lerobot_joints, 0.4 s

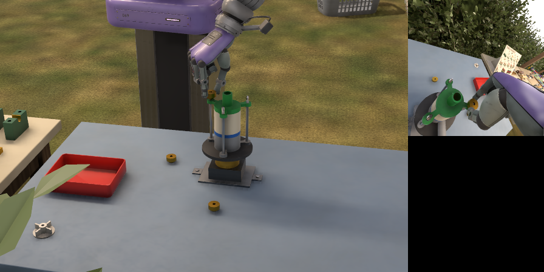R joints -46 90 97 -36 -87 84, 546 361 1004, -1 0 -100, 79 -61 -1, 2, tips 14 30 121, 16 63 122, 7 33 70, -8 28 65, -17 31 57. Torso joints 702. Base. Camera 1735 777 1561, -83 -30 -47, -33 94 -2
{"j1.pos": -46.0, "j2.pos": 90.5, "j3.pos": 96.5, "j4.pos": -36.2, "j5.pos": -86.8, "j6.pos": 84.2, "grip.pos": 3, "thumb_x.pos": 14.4, "thumb_y.pos": 30.4, "thumb_z.pos": 121.1, "index_x.pos": 15.7, "index_y.pos": 62.8, "index_z.pos": 122.3, "middle_x.pos": 6.9, "middle_y.pos": 32.8, "middle_z.pos": 70.1, "ring_x.pos": -8.1, "ring_y.pos": 28.2, "ring_z.pos": 64.5, "little_x.pos": -17.1, "little_y.pos": 31.2, "little_z.pos": 56.6, "t1.pos": 701.8, "forward.pos": 0.0, "left.pos": 0.0, "turn_left.pos": 0.0}

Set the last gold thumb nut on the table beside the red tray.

{"j1.pos": -39.0, "j2.pos": 90.7, "j3.pos": 24.7, "j4.pos": -17.2, "j5.pos": -58.2, "j6.pos": 30.5, "grip.pos": 0, "thumb_x.pos": 16.9, "thumb_y.pos": 50.0, "thumb_z.pos": 113.6, "index_x.pos": 18.5, "index_y.pos": 43.7, "index_z.pos": 116.8, "middle_x.pos": 6.9, "middle_y.pos": 33.0, "middle_z.pos": 69.7, "ring_x.pos": -8.3, "ring_y.pos": 28.3, "ring_z.pos": 62.7, "little_x.pos": -16.6, "little_y.pos": 31.2, "little_z.pos": 57.4, "t1.pos": 701.7, "forward.pos": 0.1, "left.pos": -0.1, "turn_left.pos": 0.0}
